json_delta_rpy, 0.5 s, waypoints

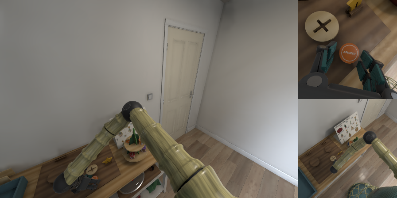R 653 108 47, 30 -36 -88, -76 -65 0, 63. Camera 132 -44 829, 81 -43 -40, -47 -88 0

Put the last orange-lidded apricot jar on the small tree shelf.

{"arm": {"position": {"x": 0.0, "y": 0.0, "z": -0.2}, "rotation": {"roll": -0.1, "pitch": -0.2, "yaw": 0.0}, "grip": 0.27}}
